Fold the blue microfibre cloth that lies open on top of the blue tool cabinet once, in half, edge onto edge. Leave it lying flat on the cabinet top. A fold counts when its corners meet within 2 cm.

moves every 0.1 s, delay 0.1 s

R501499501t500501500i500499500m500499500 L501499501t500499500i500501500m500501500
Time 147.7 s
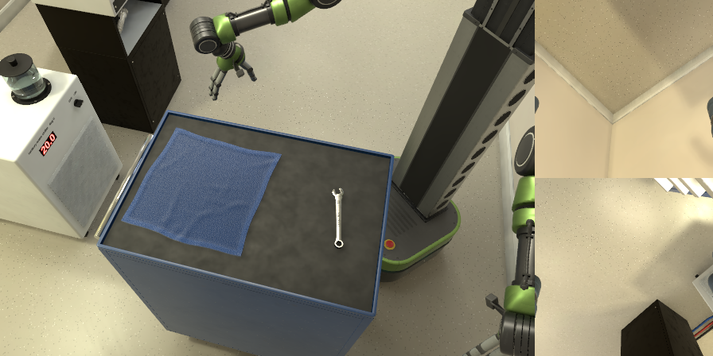C557 R470746500500600500414500449126t500425646i512574647m488574647e535662509 L623746302500600500586500551126t500575645i512426647m488426647e635667372

R497498500500504502500t500509500i500491500m500491500 L497498503499503502500t500491500i500509500m500509500
R491496499500511505500t500512500i500488500m500488500 L492496506498508504500t500488500i500512500m500512500
R482493498499521509500t500511500i500489500m500489500 L482493511497515507500t500489500i500511500m500511500
R475489497499531512500t500510499i500490499m500490499 L474488518496523509500t500489500i500511500m500511500
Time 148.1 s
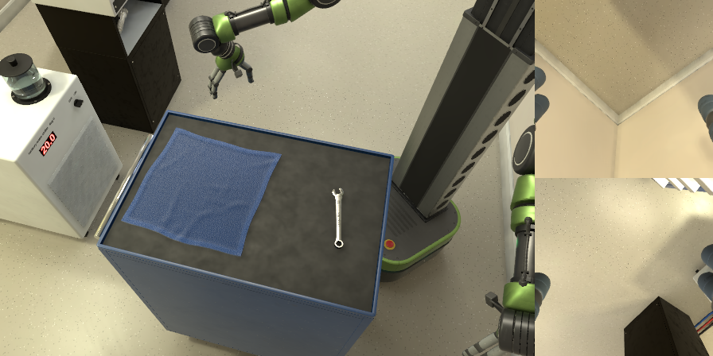C557 R469745499497600500411498455112t500435646i512564647m488564647e535662509 L622746303498600499589503546113t500566646i512436647m488436647e635668374

R471484496499538512500t500511500i500489500m500489500 L466481526496529509500t500489500i500511500m500511500
R470479495498542511500t500511500i500489500m500489500 L461475534495533509500t500489500i500511500m500511500
R471474494497543509500t500512500i500488500m500488500 L457469542495537508500t500489500i500511500m500511500
R474471493496542507500t500511500i500489500m500489500 L454464548495539507500t500489500i500511500m500511500
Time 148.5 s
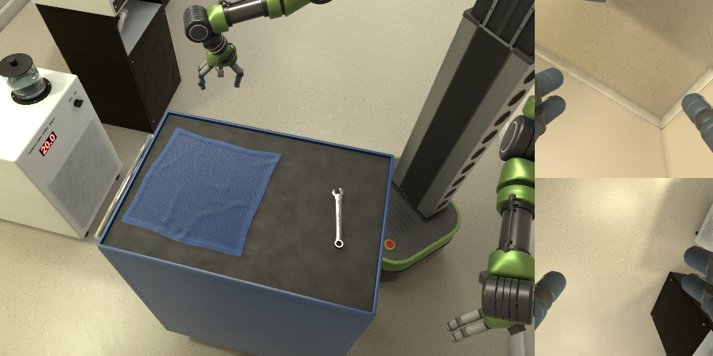C557 R459740498485599503401485495087t500447646i512551647m488551647e532660511 L610740311487599497598514516088t500553646i512448647m488448647e636676386

R477468491496540504500t500511500i500489500m500489500 L452460553496540505500t500489500i500511500m500511500
R481466490495538502500t500511500i500488500m500488500 L451459556496540503500t500489500i500511500m500511500
R484466488495535501500t500512500i500488500m500488500 L451459557496540501500t500489500i500512500m500512500
R485465487494532500500t500512500i500488500m500488500 L451459558496539500500t500488500i500512500m500512500
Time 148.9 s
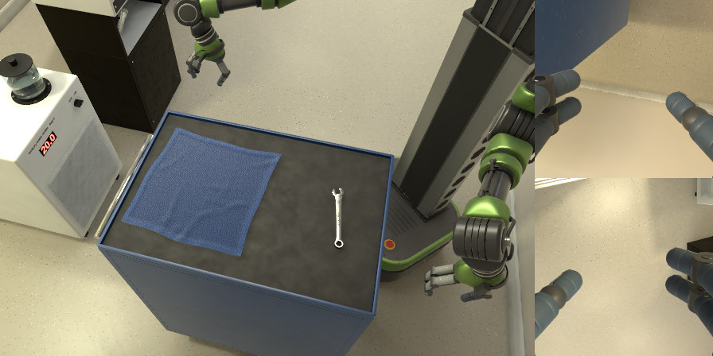C557 R451730495482598507410481539061t500460646i512538647m488538647e529657512 L594727328481598499594518471062t500540646i512461647m488461647e637682402

R486464486494529499500t500512500i500488500m500488500 L451460558495538499500t500488500i500512500m500512500
R488463485494527498500t500505499i500496499m500496499 L451461559495538498500t500496499i500503499m500503499
R490464483494526498500t500516495i500488497m500488497 L450462559495537497500t500485495i500512497m500512497
R490463482493525498500t500504499i500497499m500497499 L450464559495537496500t500497499i500502499m500502499
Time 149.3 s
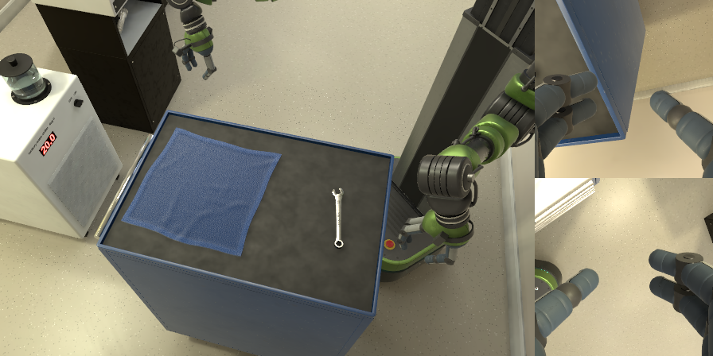C557 R446719490485599506427485567038t500472645i512527646m488527646e527654512 L578714346483599501574514434040t500529645i512472647m488472647e636684411

R490463482493524498500t500513497i500489498m500489498 L449465559494535496500t500486496i500511498m500511498
R491463481493524497500t500496502i500502501m500502501 L448467560494534496500t500503502i500500501m500500501
R492464481494523497500 L448468561494533496500t500494499i500505499m500506499
R492464480494523497500 L447469561494531496500t500506503i500497502m500497502
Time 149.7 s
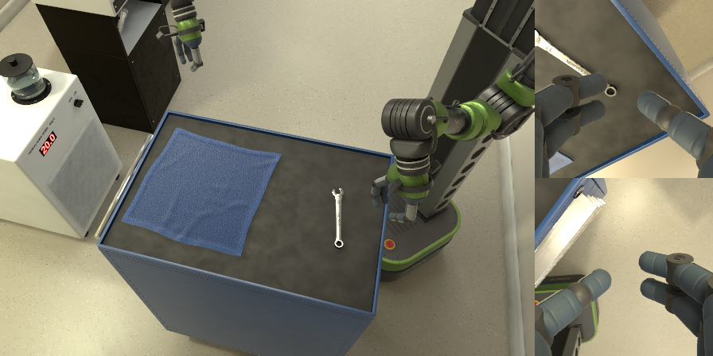C557 R442708484489599502448492585023t500480644i512521645m488521645e525652512 L561703366489599500543505410025t500521644i512479645m488479645e632684416

R492465480494522497500i500502501m500502501 L448470561494530496500
R493465480494522497500 L448471562494528497500
R493466480493522497500 L449471562494526497500m500498500
R493466479493522497500 L449471563494525497500t500501500i500499500
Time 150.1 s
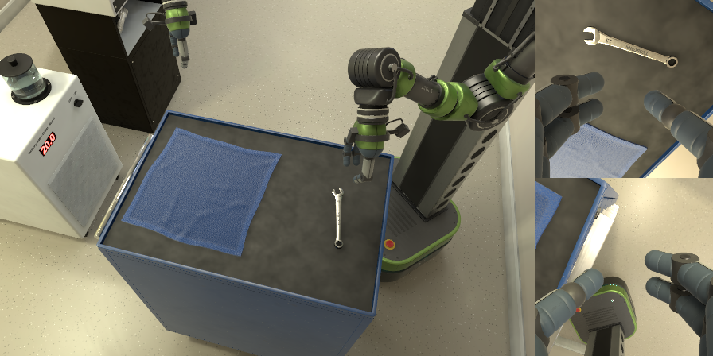C557 R439697478493600498471500596032t500475645i512524647m488524647e524649510 L544694386493600496511497401031t500525646i512477647m488477647e622682420

R493467479493522497500 L450471564495523497500
R493467479493523497500 L450472564495522498500
R492467478492523498500 L451471564496520498500
R492466478492523498500 L452470563497519498500
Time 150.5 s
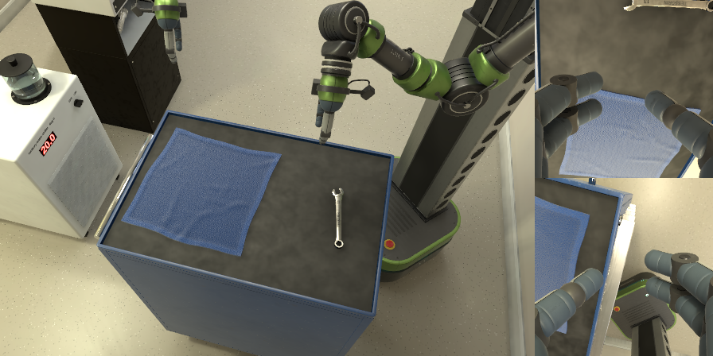C557 R436686471495600492496508600031t500475645i512524647m488524647e522648509 L527685406495599491484490402032t500525646i512476647m488476646e609676427

R492468479492523498500 L455470559498516498500
R492470481492521498500 L460472553498514498500
R493475484493518499500 L467476543499511499500
R495479487494514499500 L475481533500508499500
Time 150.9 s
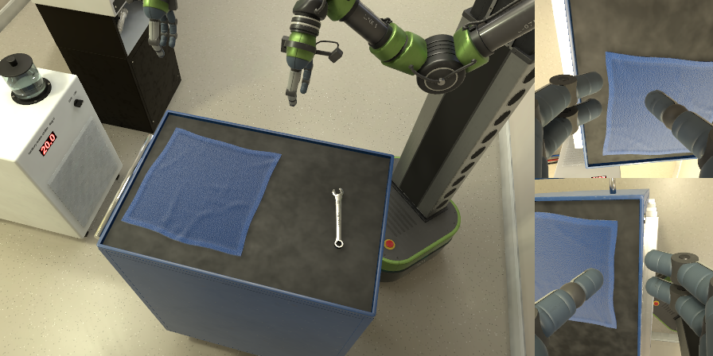C557 R433677464495599485521516596031t500475645i512524647m488524647e522646507 L513676425496599488467488407032t500525646i512476647m488476646e596667436

R498486491496510500500 L484487522
R500492494 L492492512
R501496497499502500500
hold
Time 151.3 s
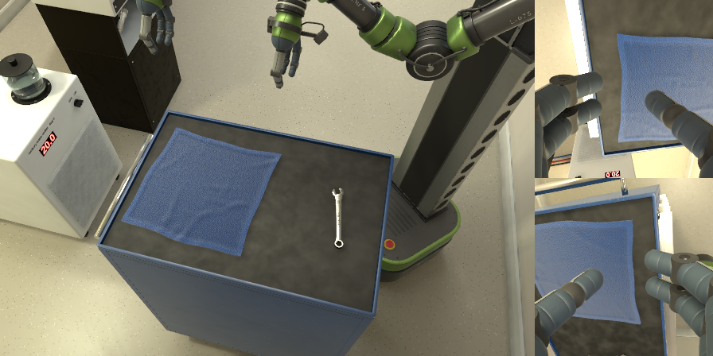C557 R431672461493598481531520593031t500475645i512524647m488524647e522646506 L507672433496599489462488408032t500525646i512476647m488476646e590662441

hold
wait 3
R503498500 L503499499
R504498500 L504499498
hold
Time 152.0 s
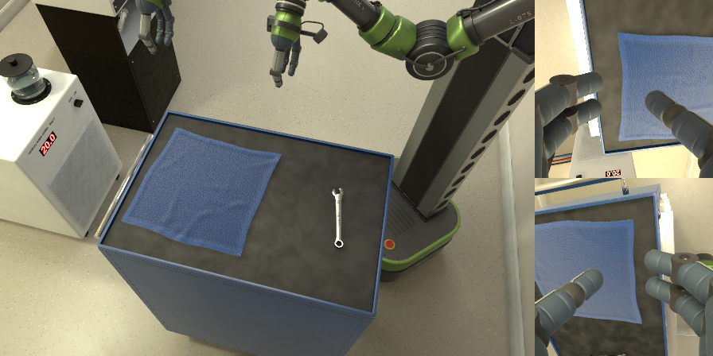C557 R431672461494598481531520593031t500475645i512524647m488524647e522646506 L507672433496599489462488408032t500525646i512476647m488476646e590661441

L503499499
hold
hold
R502500500 L502501500
R502505499e499504499 L502505500e498505500
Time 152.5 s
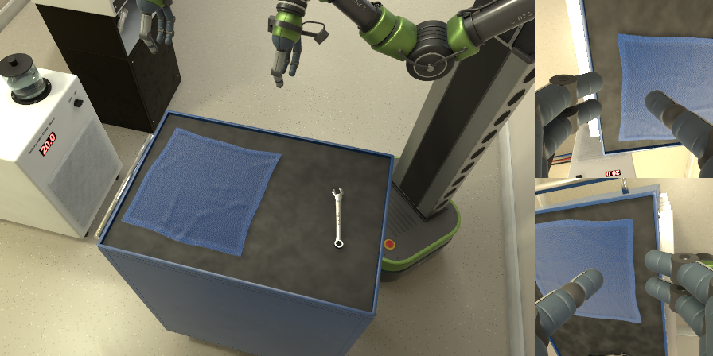C557 R432672461494598481531520593031t500475645i512524647m488524647e522646506 L507672432496599489462488408032t500525646i512476647m488476646e590662441

R502512499e499512499 L502513499e498512500
R502521499e499520499 L502521499e498521500
R502528500e499525500 L501528499e499526499
R502532500e500528500 L501533500e500529499
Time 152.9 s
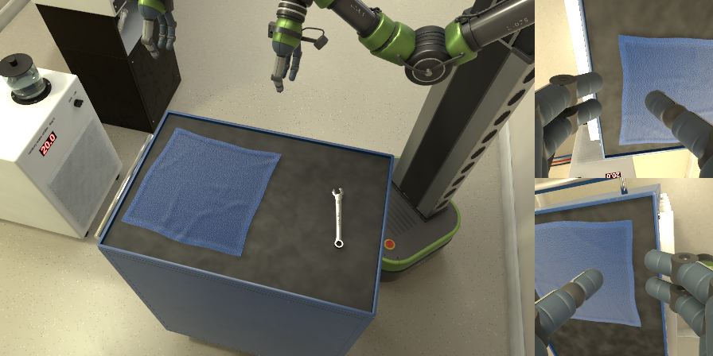C557 R432676461494598481531520593031t500475645i512524647m488524647e522650506 L507675432496599489462488408032t500525646i512476647m488476646e590665441

R502533500e500528500 L501533500e501529499
R502530500e499527500 L502530500e500528499
R502527500e499526499 L502528500e499527500
R502526500e498526499 L502527499e499527500
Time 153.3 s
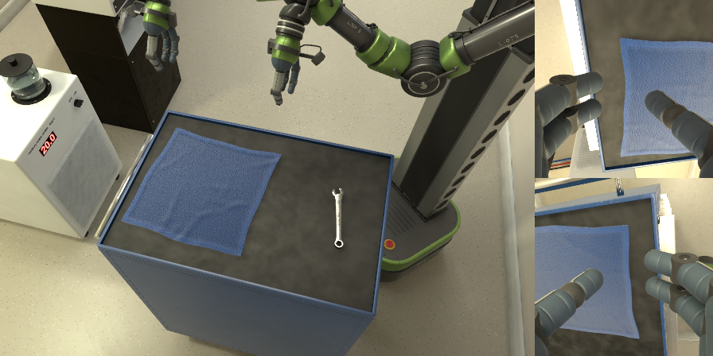C557 R432688461494598481531520593031t500475645i512524647m488524647e522660507 L507687432496599489462488408032t500525646i512476647m488476646e591675441

R502527499e499526499 L502528499e499527500
R502526499e498526499 L502526499e498527500
R502527499e499526499 L502527500e498527500
R502526500e499526499 L501527500e498527500
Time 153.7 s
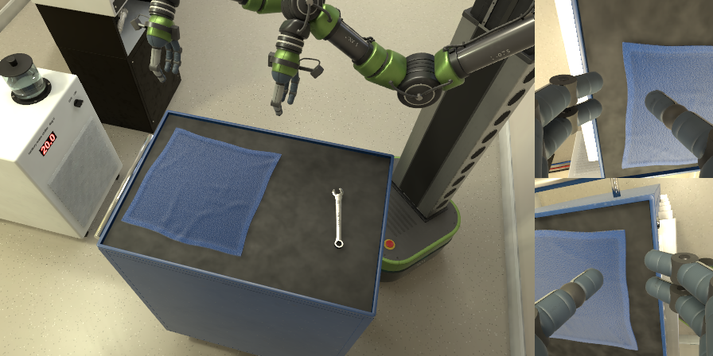C557 R432697461494598481531520593031t500475645i512524647m488524647e522669506 L507696432496599489462488408032t500525646i512476647m488476646e591684441

R502526500e499526500 L501527500e498527500
R502523500e498525499 L502524500e497526500
R502518500e497521499 L502518499e496522500
hold
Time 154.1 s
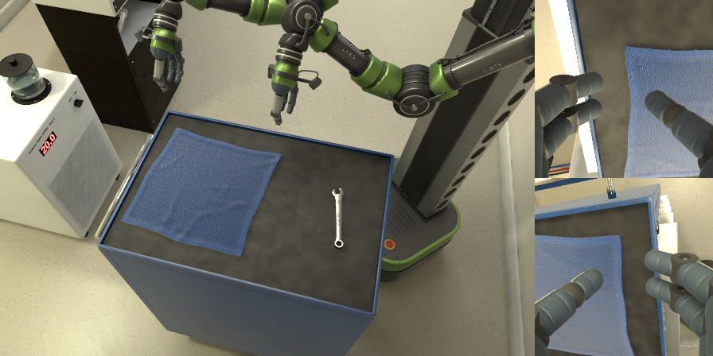C557 R432706461494598481531520593031t500475645i512524647m488524647e522678506 L507705433496599489462488408032t500525646i512476647m488476646e591693441

hold
hold
hold
R503506491 L498507494
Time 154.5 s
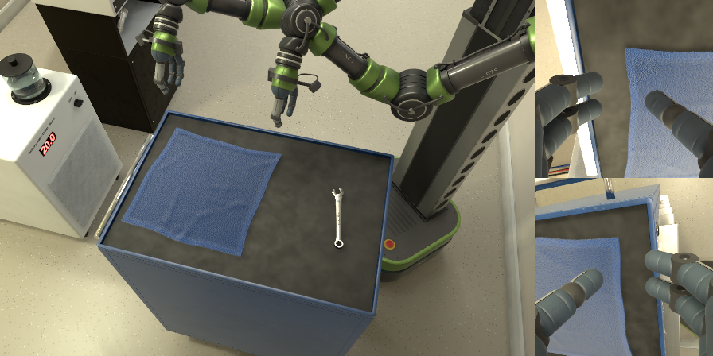C557 R432707461494598481531520593031t500475645i512524647m488524647e522681506 L507707432496599489462488408032t500525646i512476647m488476646e590697441

R503513481 L494515489
R504522471 L490524482
R504529467 L489530479
R505535467 L489536479501500500500
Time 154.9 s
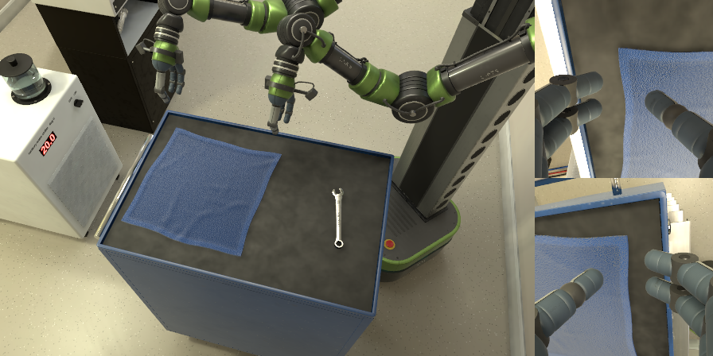C557 R432712456494598481531520593031t500475645i512524647m488524647e523681504 L505712429496599489462488408032t500525646i512476647m488476646e590697439

R505538470500500501500 L490540481
R505541475 L492543485
R504542481 L494544488
R503538487 L497540492
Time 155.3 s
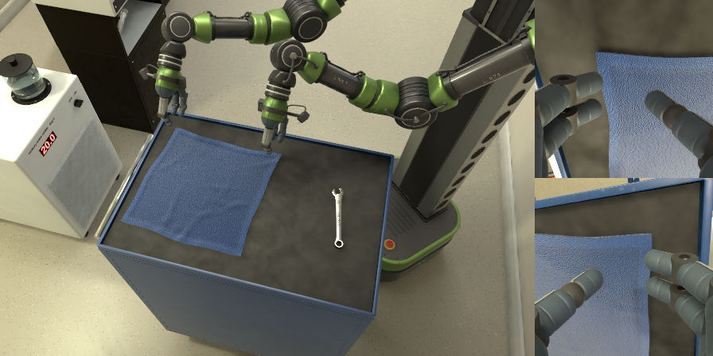C557 R433725446494598481531520593031t500475645i512524647m488524647e524682500 L501725423497599490462489408032t500525646i512476647m488476646e591698436

R503531493 L499533495
R502521497 L500523497
R502514499 L501515498
hold
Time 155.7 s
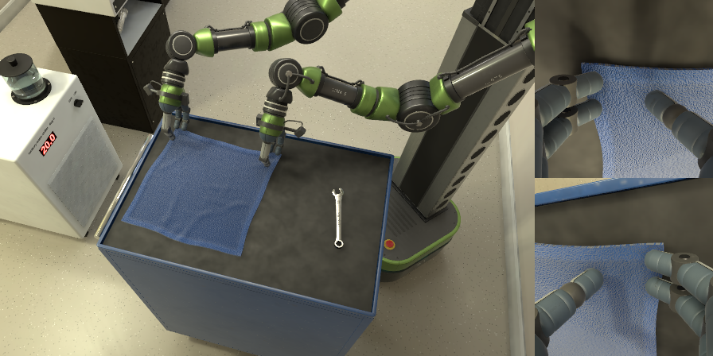C557 R433735444493598481531520593031t500475645i512524647m488524647e525682499 L500735421497599490462489408032t500525646i512476647m488476646e593700435

hold
hold
hold
R502500500500499500500 L502501500
R502502500
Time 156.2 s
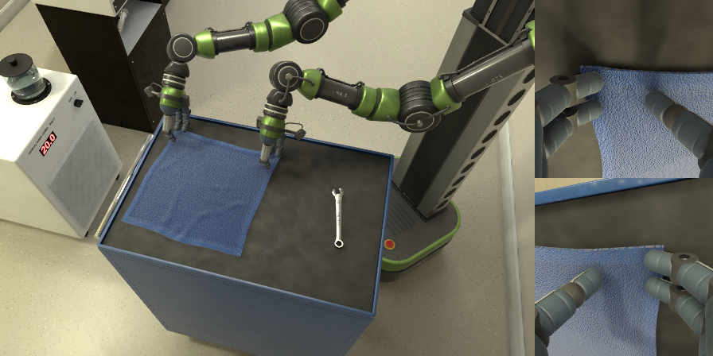C557 R433736444493598481531521593031t500475645i512524647m488524647e525682498 L500737421496599490462489408032t500525646i512476647m488476646e594700434

R502503500 L501502500
R502504500 L501502500
R505505499501500500500 L504503499501500499500
R510505499504500498500 L509503499504499499500
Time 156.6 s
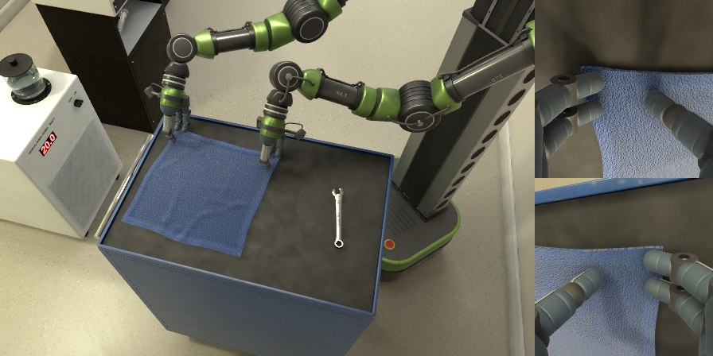C557 R433736444493598481530521593031t500475645i512523646m488524646e524682498 L500737421496599490462489408031t500525646i512477646m488476646e593700435

R518505498509499497500 L517504498507499498500i500499500m500499501
R527506497515499495500i500502501m500502501 L526504498509500497500
R531505496517500494500i500504501m500503501 L530503498510500496500
R530504497517500494500m500504501 L529502498510500497500i500497501
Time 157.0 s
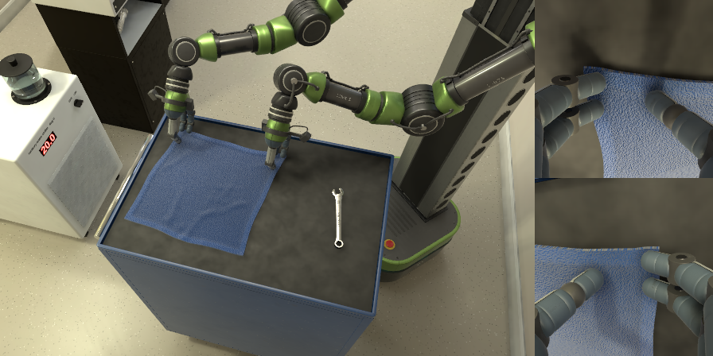C557 R437737443496599488530512595029t500475645i512521646m488521646e526683496 L504737421498600496462495408030t500525646i512478646m488477646e596702433

R524503498513500496500i500505502 L523502499508500497500
Rm500504502 Li500497501m500498501
Rt500504501i500496501m500496501 L508503501t500495500i500504500m500505500
R505504501i500494500m500495500
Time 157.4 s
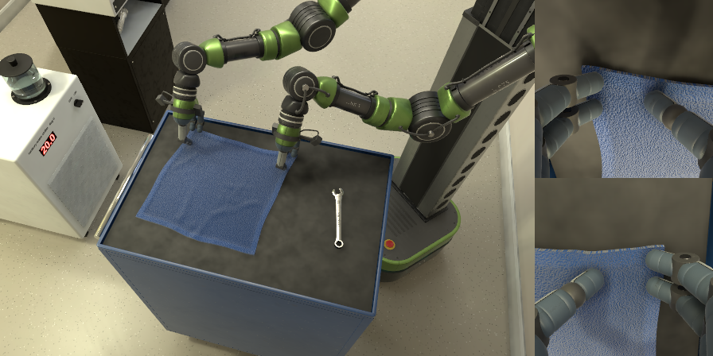C557 R444737443500600504530496595032t500476645i512525647m488525647e529684493 L511737421501600505462505408031t500524645i512476646m488476647e600706431

Ri500493499m500493499 Lm500506499
Rt500505500i500493499m500493499 Lt500496500i500504500m500506499
Rt500505500i500494500 Lt500496501i500504501m500505500
Rt500505500i500495500m500495500 Li500504500m500505500
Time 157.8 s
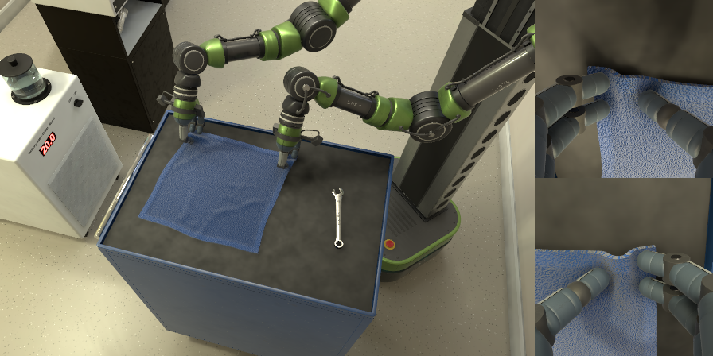C557 R445737443500600504530496595020t500481645i512518647m488518646e529684492 L512738421501600505462505408020t500519645i512481646m488483646e600706431

Rt500504500i500495500m500496500 Lt500496500i500505500m500504500
R502503501t500504500i500495500m500496500 Lt500495500i500505500m500505500
Rt500504500i500495500m500495500 Li500505500m500505500
R502503501i500495500 Lt500496500i500505500m500505500
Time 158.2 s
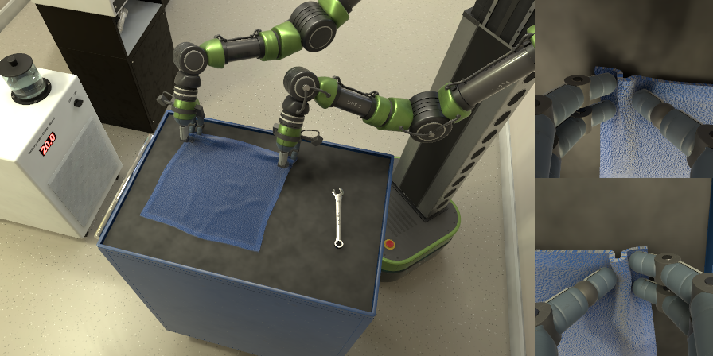C557 R445737443501600504530496595009t500486645i512512647m488513646e529684492 L512738421501600505462505408010t500514645i512486647m488487647e600706431

Rt500504501i500495500m500495500 Lt500496500i500505500m500505500
R502504501t500502500i500494499m500495500 L502504500i500505500m500505500
Rt500499500i500493499m500495500 Lt500496500i500505500m500505500
R502504501i500498499m500495500 L501503500t500498500i500505500m500506500
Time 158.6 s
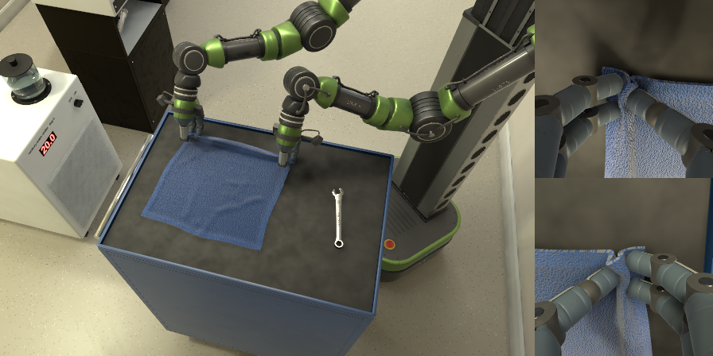C557 R445737443501600504530496595005t500487646i512510647m488509647e529684492 L512737421501600505462505408003t500511645i512491647m488492647e600706431

Rm500494500 Lt500501500i500505500m500506499
Rm500494500 Li500506500m500507499
Rm500494499 Li500506500
R502503500t500512495i500490496m500491495 Lt500499500i500502499m500502499
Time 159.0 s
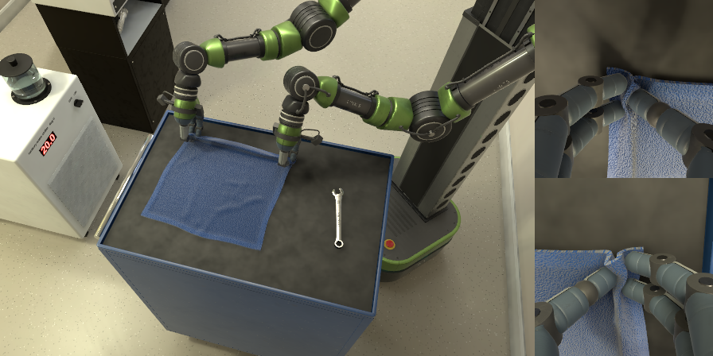C557 R445737443501600504530496595005t500485645i512510647m488505647e529684492 L512737421502600505462505408001t500513646i512494647m488495647e600706431

Rt500523488i500481491m500483490 Lt500486495i500510495m500511495
Rt500531481i500475486m500477485 Lt500475487i500519489m500519489
Ri500479488 L502503499t500468480i500525485m500526484
R501502501t500528484m500478487
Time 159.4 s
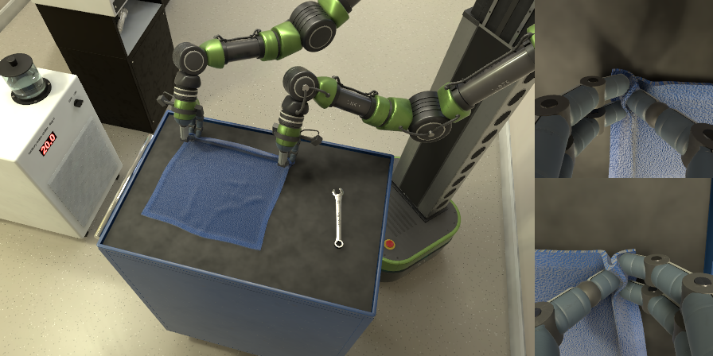C557 R445738443501600504530496595000t500489644i512505645m488502645e529684492 L512737421502600505462506408000t500511645i512496647m488496647e600706431

hold
Lt500471482
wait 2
R503500505 L503500504
R505497511 L505496510
R507491520499501500500 L508491519499500500500
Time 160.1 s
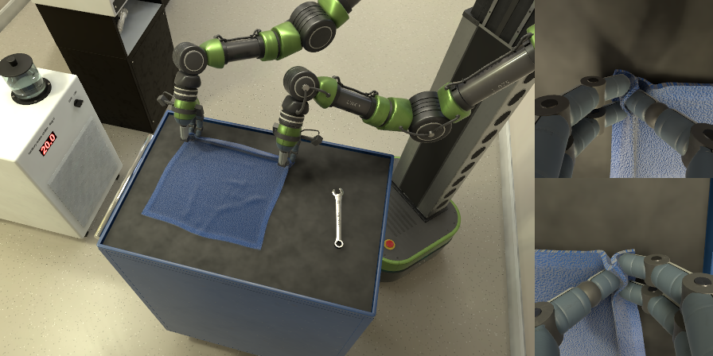C557 R445738443501600504530495595000t500489644i512504645m488502645e529684492 L512737421502600505462506408000t500510645i512496646m488497646e600706431

R510485529497501501500 L511485527497499501500
R513477537492501503500 L513477536492498503500
R515471543488502505500 L515471542487497504500
R516467545483502506500 L516467545482496505500
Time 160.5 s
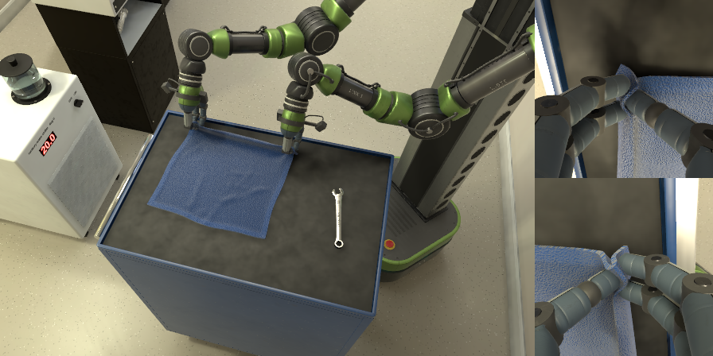C557 R448733452499600499531501595000t500489644i512504645m488502645e533692498 L515733430500600500463500407000t500510645i512496646m488497646e602707434

R516465544481503507500 L515466543479495505500
R513466536479503508500 L512466536478494506500
R510468526478503508500 L509469527477494506500m500524486
R504473510477502509500i500480489 L505475511476494506500
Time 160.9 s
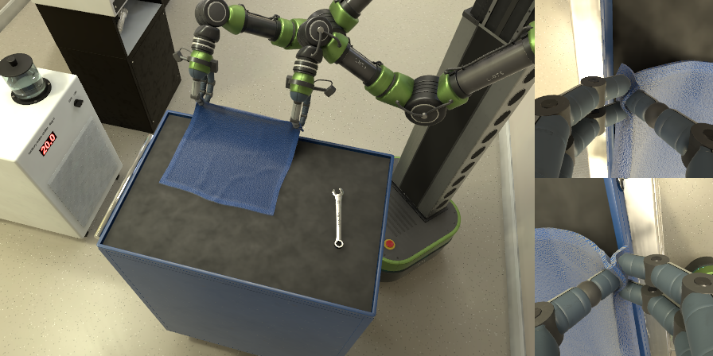C557 R452722465491597479533523591000t500489644i512504644m488502645e541702509 L519722443494597477469477408000t500510645i512496646m488497646e603706445

R499479493478502508500 L501481496477495506500
R493488475484502506500 L495489478484496505500
R488496460 L491497464491498503500
R485503450 L487505454
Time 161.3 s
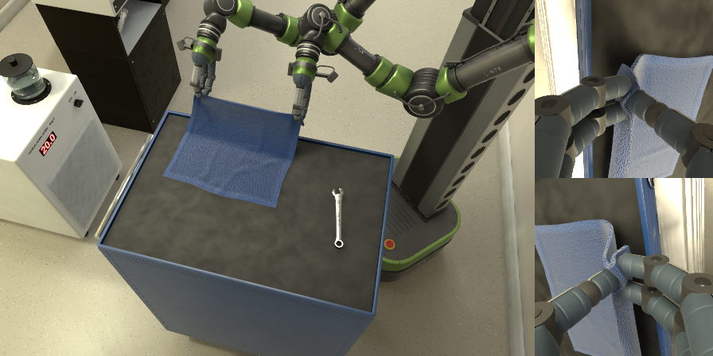C557 R451716462482589459532545583000t500489644i512504644m488502645e546706514 L518716441490589456476455414000t500510645i512496646m488497646e603705450

R485508448t500528483 L487509451
R487509454 L489510457
R491508465 L492509466
R495504479 L496506479
